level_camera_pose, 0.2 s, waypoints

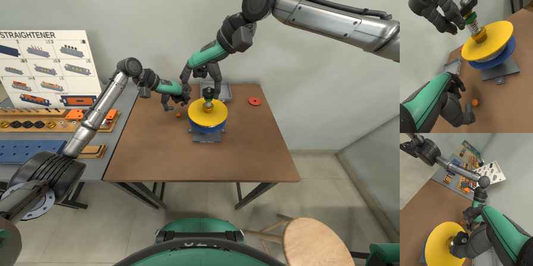R 5 256 348, 1 100 -1, -97 1 24, 70, tips 26 2 124, 24 87 126, 7 87 125, -10 41 66, -22 39 60. L -93 397 426, 6 100 2, -92 7 -39, 17, tips 17 -24 107, 17 -70 107, 6 -43 74, -10 -41 66, -22 -39 59. Base. Head 0 45. Camera 1269, 0 80 60, 100 0 0
R501564337501600499403501524070t500500500i500500500m500500500r500500500l500500500 L477599357506600502408507461017t500500500i500500500m500500500r500500500l500500500 B500500500 E500500

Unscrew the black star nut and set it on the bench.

R500564342500600499404501528072t492498500r500500499 L477599357506600502408507461018m500500499l500500501
